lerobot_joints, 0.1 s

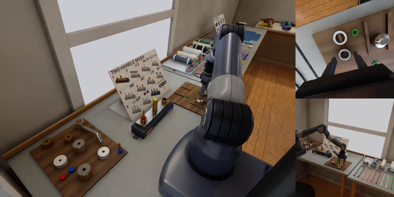R joints 71 74 46 0 59 -71, 264 -582 46, 0 0 -100, 0 100 0, 55. Torso joints 584. Base. Camera 56 388 655, 45 -65 -61, -81 -59 3
{"j1.pos": 70.7, "j2.pos": 74.2, "j3.pos": 46.5, "j4.pos": 0.1, "j5.pos": 59.3, "j6.pos": -70.6, "grip.pos": 50, "t1.pos": 584.4, "forward.pos": 0.0, "left.pos": 0.0, "turn_left.pos": 0.0}

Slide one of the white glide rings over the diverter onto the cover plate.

{"j1.pos": 70.7, "j2.pos": 75.3, "j3.pos": 46.1, "j4.pos": 0.1, "j5.pos": 58.6, "j6.pos": -70.6, "grip.pos": 50, "t1.pos": 584.4, "forward.pos": 0.0, "left.pos": 0.0, "turn_left.pos": 0.0}
